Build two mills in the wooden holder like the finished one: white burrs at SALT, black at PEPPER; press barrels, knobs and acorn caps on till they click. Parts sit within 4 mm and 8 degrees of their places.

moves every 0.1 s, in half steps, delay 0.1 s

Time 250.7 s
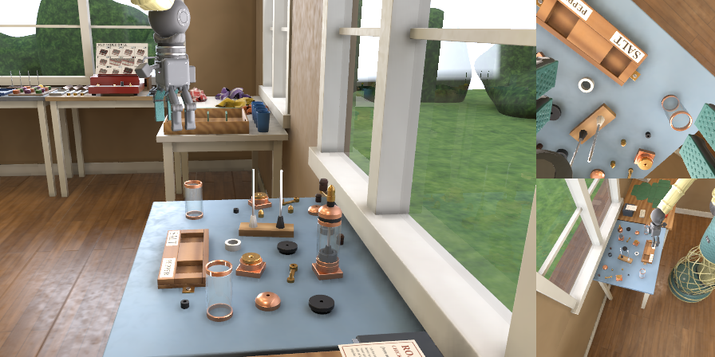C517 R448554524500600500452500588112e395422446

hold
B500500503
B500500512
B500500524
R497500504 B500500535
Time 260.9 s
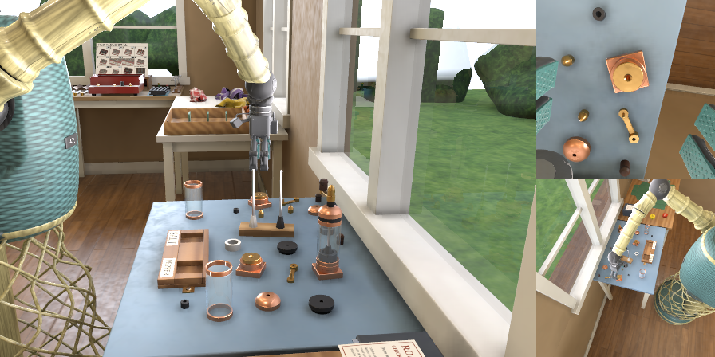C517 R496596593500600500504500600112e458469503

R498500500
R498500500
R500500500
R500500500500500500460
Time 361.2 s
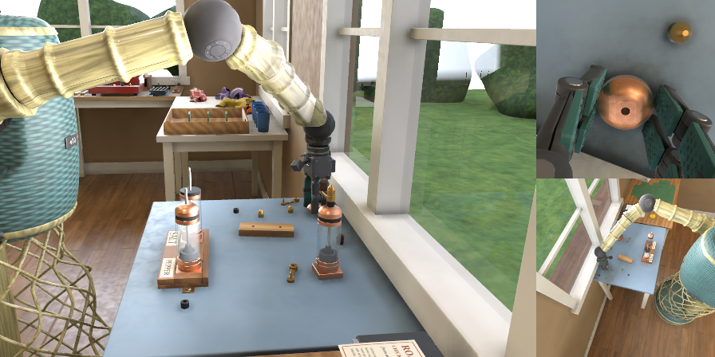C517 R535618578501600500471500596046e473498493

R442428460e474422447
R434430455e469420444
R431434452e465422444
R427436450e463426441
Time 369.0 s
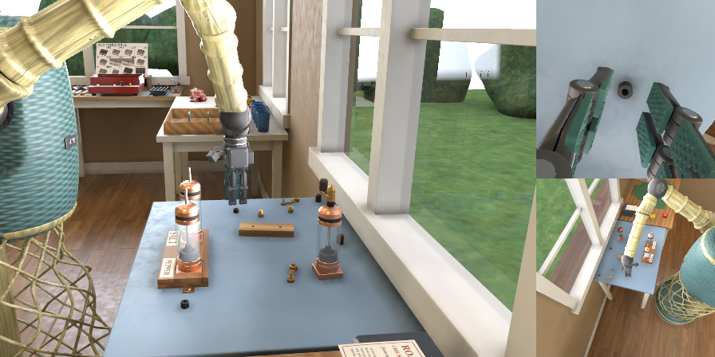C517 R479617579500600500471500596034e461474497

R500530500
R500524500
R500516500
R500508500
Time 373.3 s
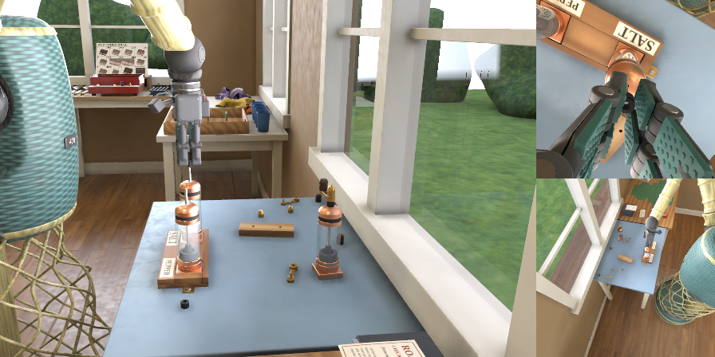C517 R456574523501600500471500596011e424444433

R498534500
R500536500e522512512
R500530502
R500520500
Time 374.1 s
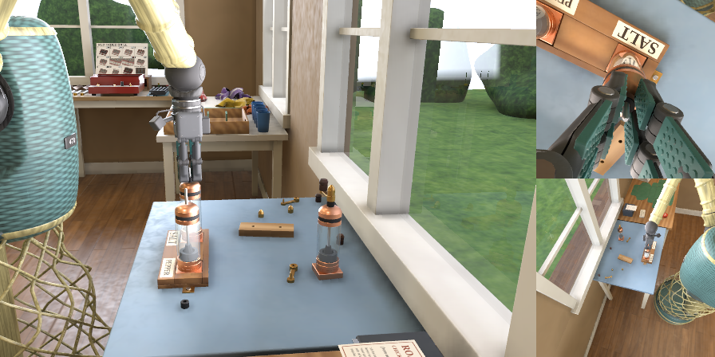C517 R456582523501600500471500596016e428446437

hold
hold
R500488500
R500470500
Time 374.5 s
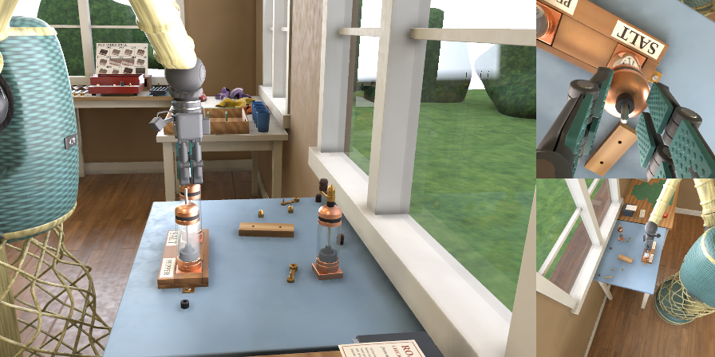C517 R456582523501600500471500596034e428446436

R501450496
R499434492e460490459
R501432482500502500500e458494448
R503444468
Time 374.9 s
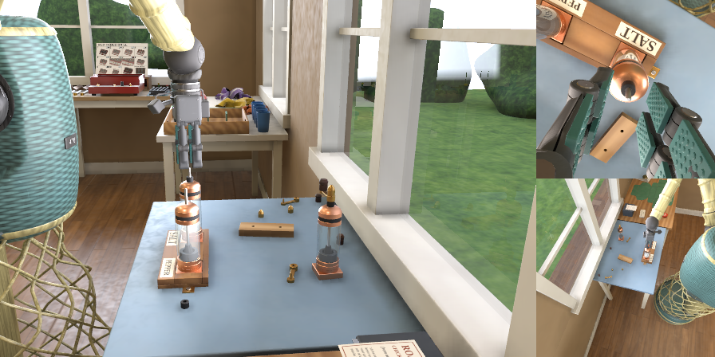C517 R456569521501600500472500596034e420444429

R506462452
R507480434
R507494418500502500500e456526422
R508508404e455536414
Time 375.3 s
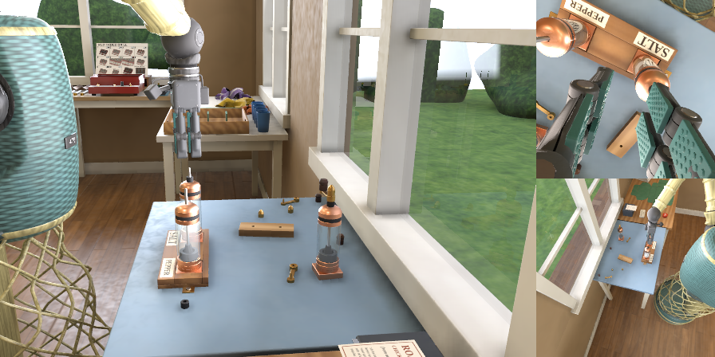C517 R457564508501600501472500596034e410446414

R509516398500504502500e455540416
R511518398e452542419
R511518398498502500500e450544423
R509518396498502500500e445546426
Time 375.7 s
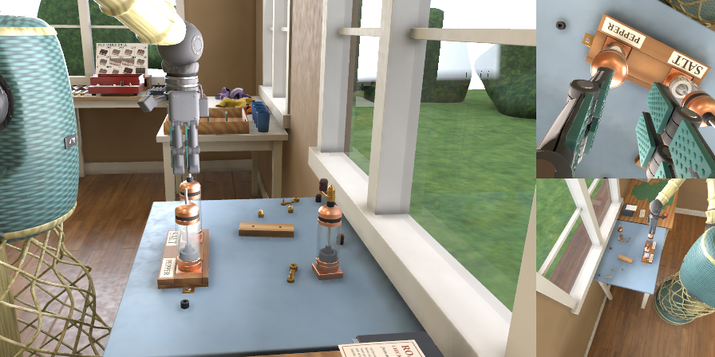C517 R460567486500600502474499597034e400456396

R508522400498504500500e450546435
R509528410e456546444
R508538424e471542455
R506556440498502500500e489540466
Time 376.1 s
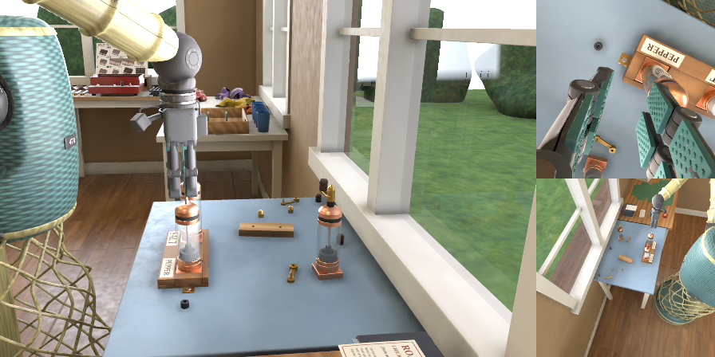C517 R461573466500600502476498597034e390467382

R504574452498504500500e508536479
R504592464e522534487
R502600474498502500500e535534494
R501600482498502500500e544532501
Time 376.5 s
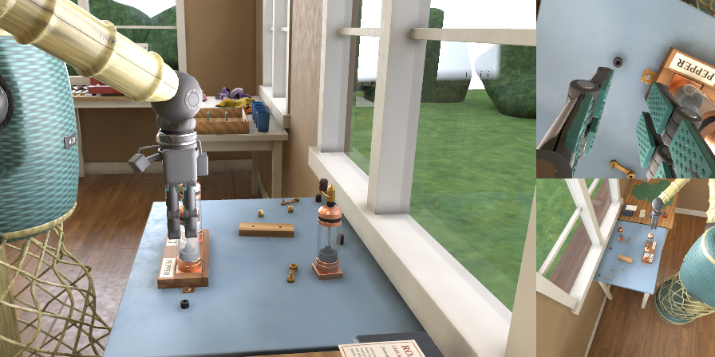C517 R462595457500600501478499598034e394475378

R502594490498502498500e546530504
R501582496498502498500e545526507
R500566498e537522506
R500554500e532520505
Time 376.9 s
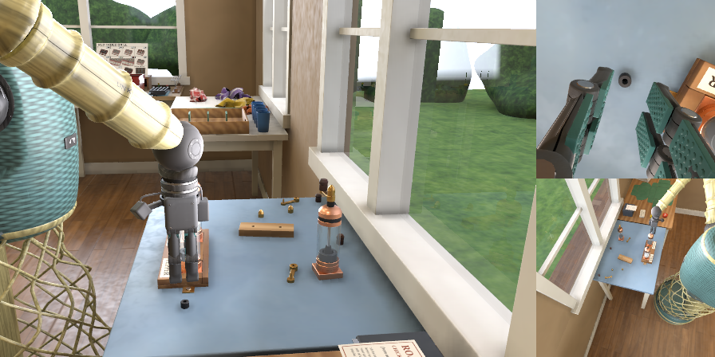C517 R463610456501600501479500598034e403481380

R500536500
R500516500
hold
hold
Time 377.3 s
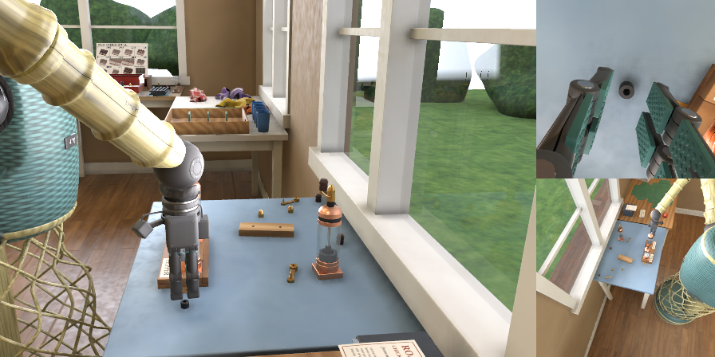C517 R463615456501600501479500598034e406483380

hold
hold
R500510502
R500522502
R500530502
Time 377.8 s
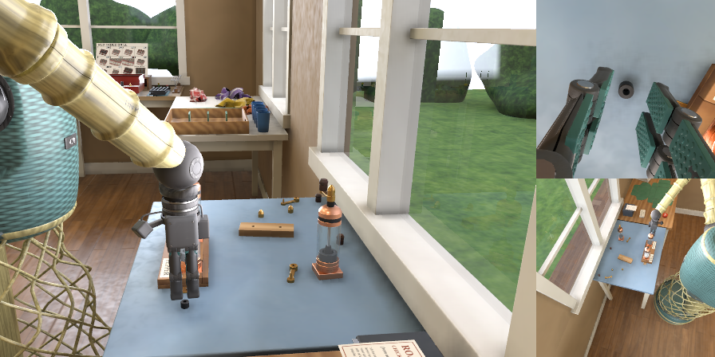C517 R463617456501600501479500598034e408483381

R500530500
R498522500
R498514502
R500506502
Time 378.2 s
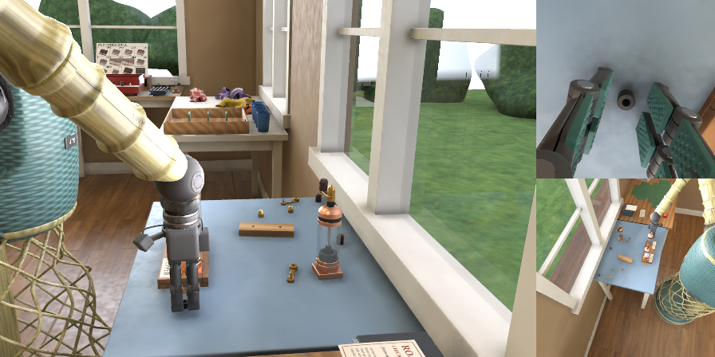C517 R463622456501600501479500598034e411485382

Re500506498
hold
R498500500500500500466
hold
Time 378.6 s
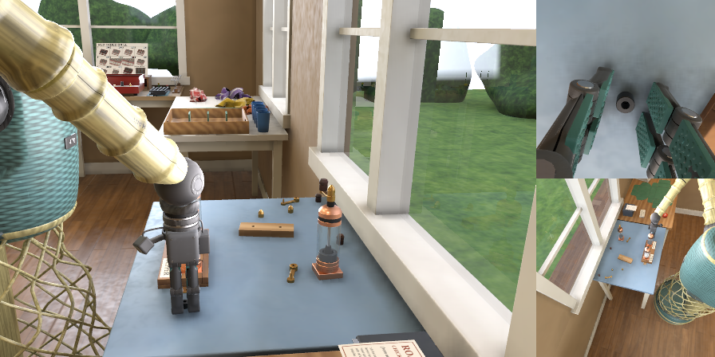C517 R463623456501600501479500598034e411486381

hold
hold
hold
hold
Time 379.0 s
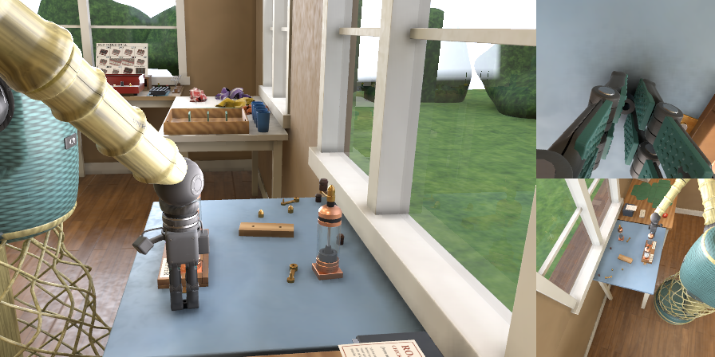C517 R463623456501600501479500598010e411486381

R501482504
R501460508
R497436516e472470499
R496418522e465466500
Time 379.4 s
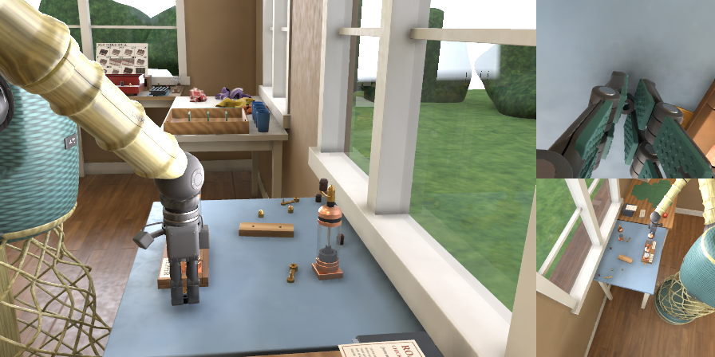C517 R463617457501600501479500598010e408482381

R498406526e465460504
R499400532e466456509
R498400536e470456511
R498400538e471458514
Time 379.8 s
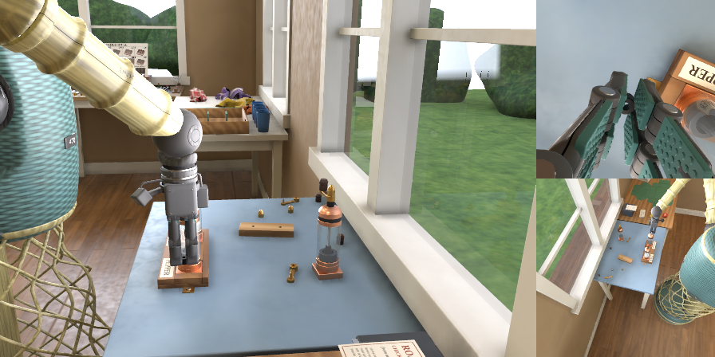C517 R462597463501600500479500598010e400473383

R497402540e475458518
R497404544e480456523
R497418552e493458529
R497434558e506460535
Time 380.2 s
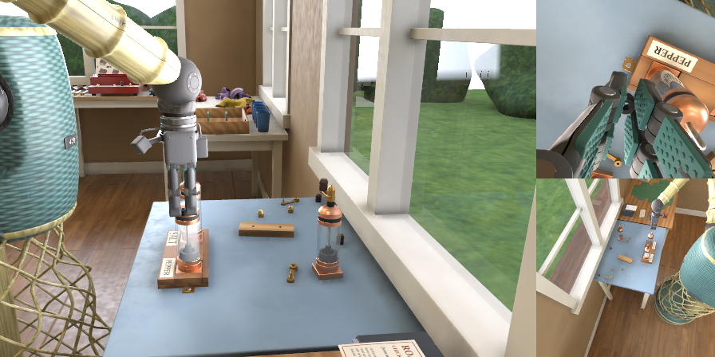C517 R461576472501600500479500598010e396463387

R496456560e518464539
R497478558e528470541
R499498544e527482533
R500510526e521494520
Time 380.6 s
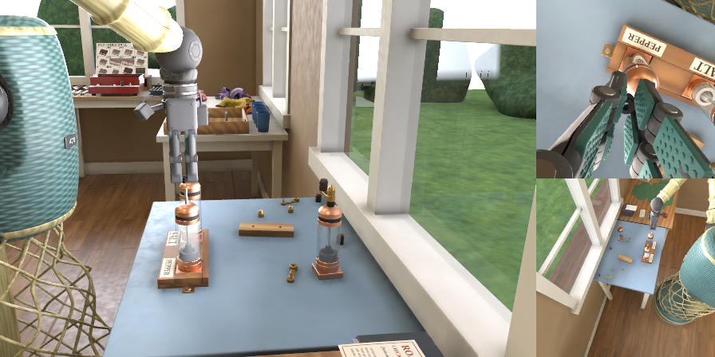C517 R460569484501600500479501598010e400456396

R498508512e511500508
Re504502501
R500500500
hold
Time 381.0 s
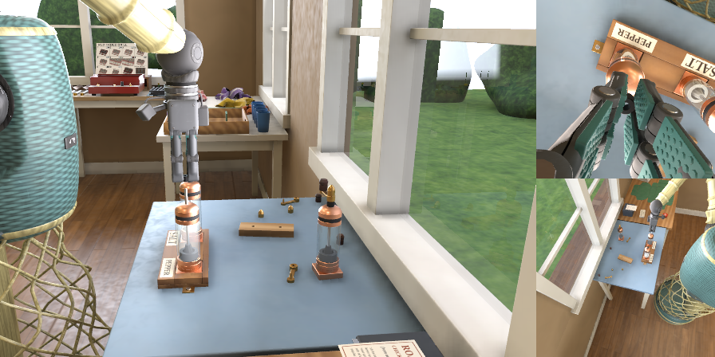C517 R460570486501600500479500598010e402456397

R500502500
R500512502
R500522502
R500528500
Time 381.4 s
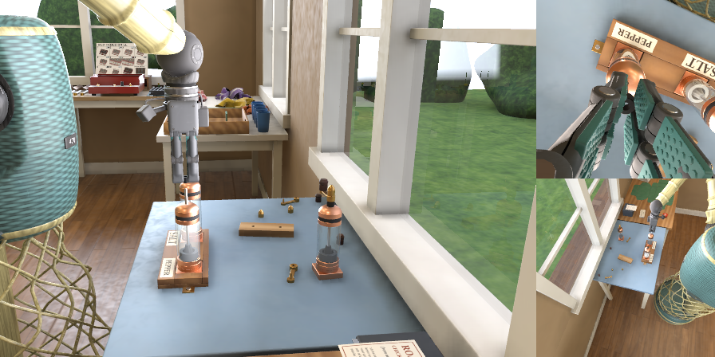C517 R460573486501600500479500598010e403457397

R500530500
R500534500e521510506
R500536500e523512506
R500530500e517510505
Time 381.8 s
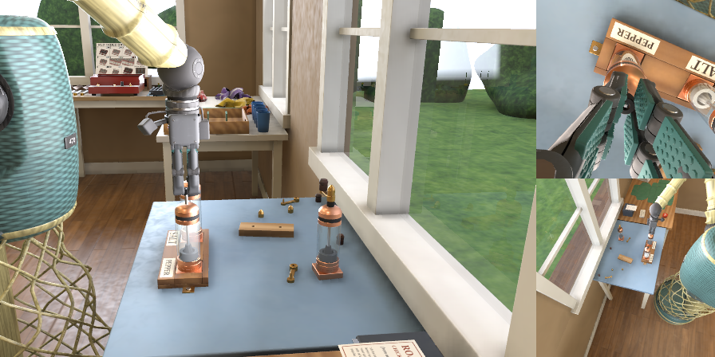C517 R460579486501600500479500598010e408458398

R500520502e512506504
hold
hold
hold
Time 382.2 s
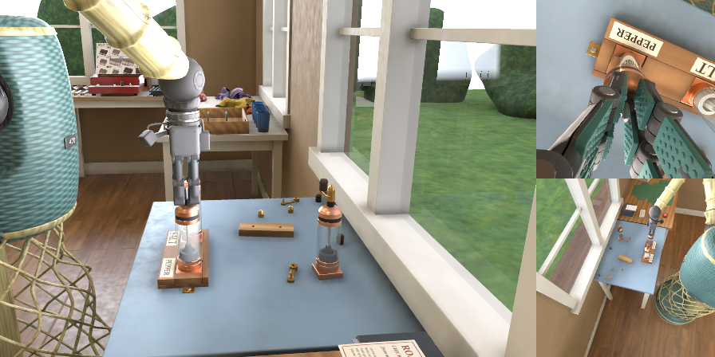C517 R460582486501600500479500598010e409459399

R500502500500500500524
hold
hold
hold
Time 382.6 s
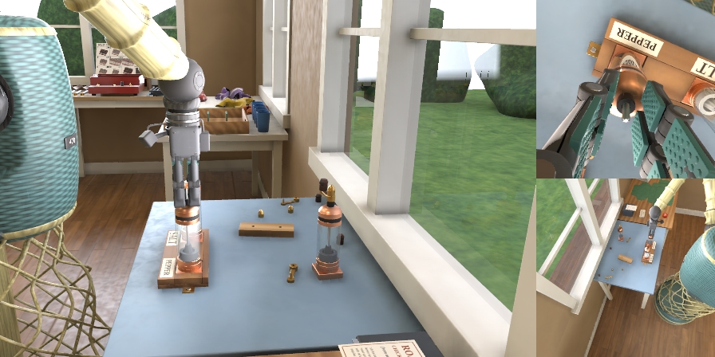C517 R460583486501600500479500598034e409459399

R500488502
R500470502
R501446504500502500500e472486495
R506428511e470482497
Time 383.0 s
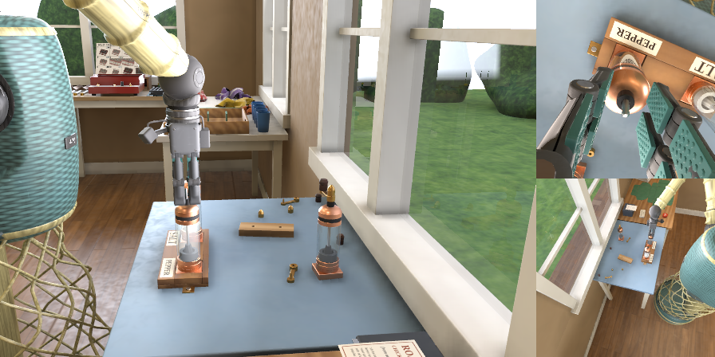C517 R460578486501600500479500598034e406457398

R515426523e482478509
R525440534e504478527
R536460551e529476545
R546478566500502502500e552478563
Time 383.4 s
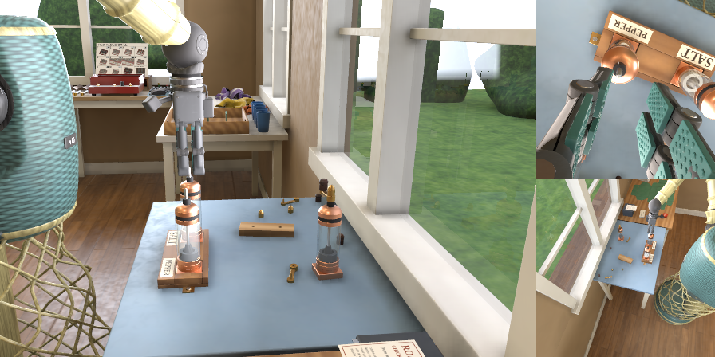C517 R464564492501600500480500598034e406452403

R554496580e571482576
R561514587500502500500e579490586
R560526589e581500588
R560534589500502498500e581508588
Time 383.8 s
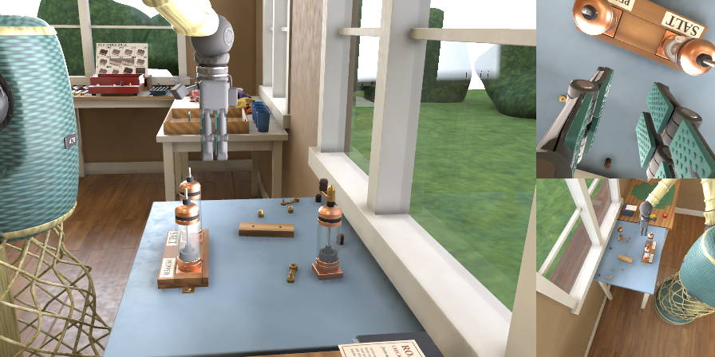C517 R476564509500600499481500598034e422450422

R561536587
R561538587502502498500
R559540587e569524584
R559540585500502498500e568532582
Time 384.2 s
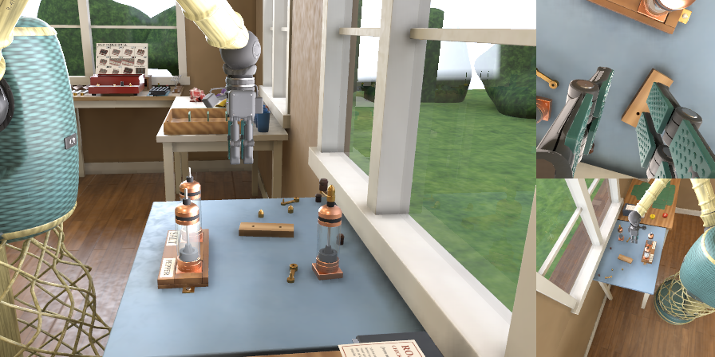C517 R488572528500600500483500599034e438453441

R561542585500502498503
R561542585502502498500
R559540587502502498500e555540582
R559538585500502498500e551546581
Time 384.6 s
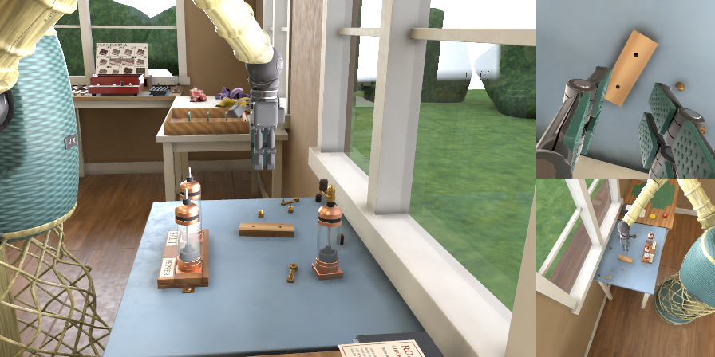C517 R501581546499600500484500599037e452462460

R561540585500502498500e547548583
R561542585500504498500e543552582
R561540585e541554582
R561540585e537558583
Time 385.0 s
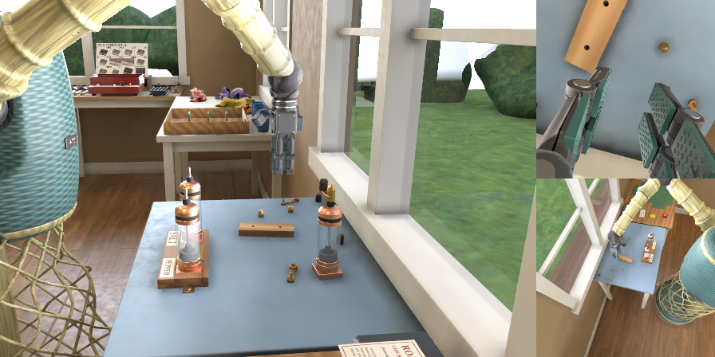C517 R514589565499600499486500599037e462473478

R561540585e533562582
R559542585500502498500e529568582
R559542585e525572583
R559544583
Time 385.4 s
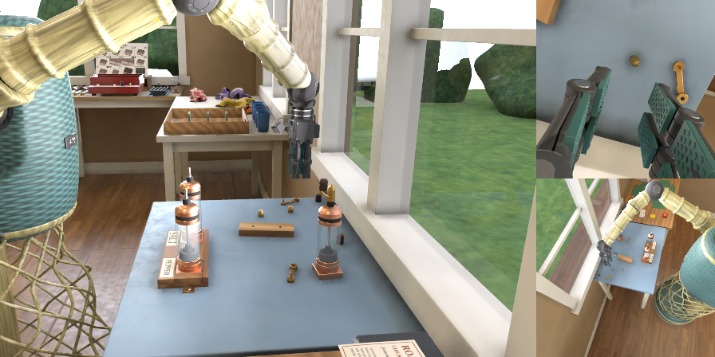C517 R527598583499600499487500599037e469488497

R558544578501502496500
R553546574
R541544557
R527538535
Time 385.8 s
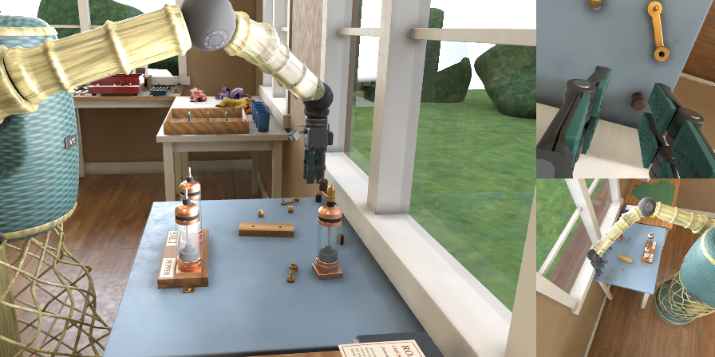C517 R538607600499600499488500599037e471504514

R516524515
hold
hold
hold
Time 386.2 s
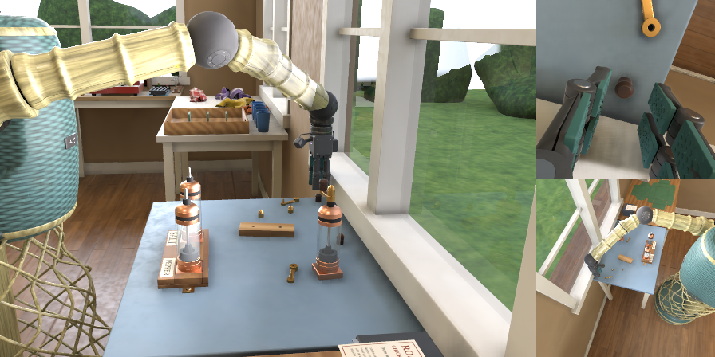C517 R541612603500600500488500599037e471508517

hold
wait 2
R500498498
hold
hold
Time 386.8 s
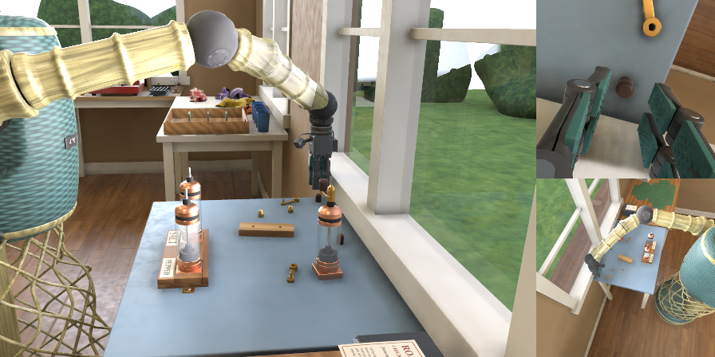C517 R541612603500600500488500599037e471508517

hold
R500514500e505516495
R500530500502500500500e507524493
R500540500
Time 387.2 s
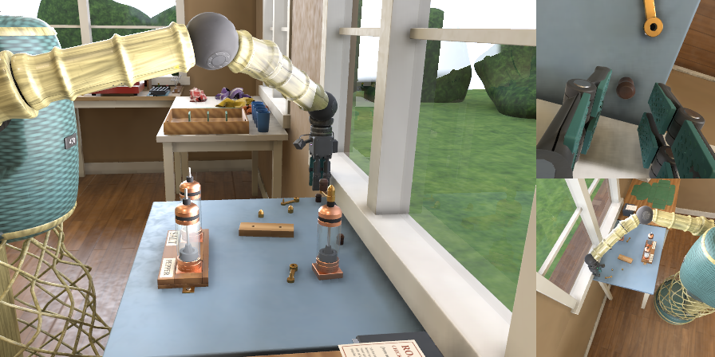C517 R541615603500600500488500599037e472510516

R500538500
R498530502
R498520500
R500510498
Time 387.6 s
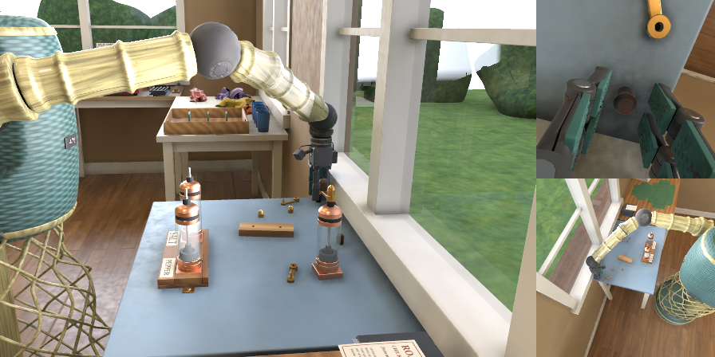C517 R541621603500600501488499599037e472514517

R500504500
hold
R498500500500500500463
hold
